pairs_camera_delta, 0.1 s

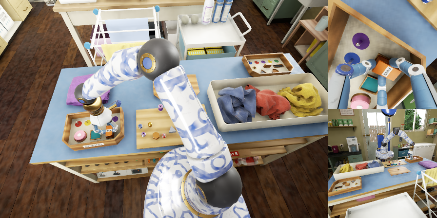R -261 91 768, 3 58 82, 18 80 -57, 31, tips 0 -22 147, 21 12 149, -21 11 149. Base. Camera 737, 0 -54 -84

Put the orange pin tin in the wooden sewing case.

position x=+0 y=+0 z=+0 rotation rx=+0.0 ry=+0.0 rz=+0.0 grip=-15 thumb thumb_x=+0 thumb_y=+1 thumb_z=-1 index index_x=-6 index_y=-2 index_z=-2 middle middle_x=+6 middle_y=-3 middle_z=-2 | base forward=+0 left=+0 turn_left=+0.0
